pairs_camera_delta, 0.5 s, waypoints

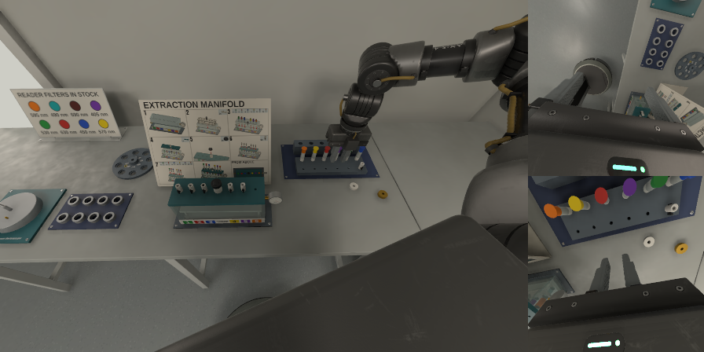R 242 -59 663, -1 62 79, 100 -1 2, 23. L -525 56 263, 1 62 79, 3 -79 62, 110. Base. Head -21 52. Camera 622, 0 -62 -79

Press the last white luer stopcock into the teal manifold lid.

R: position x=+113 y=-15 z=+56 rotation rx=+0.0 ry=+0.2 rz=-0.4 | L: position x=+0 y=+0 z=+0 | base forward=+0 left=+0 turn_left=+0.0 | head pan=+0.1 tilt=+0.0
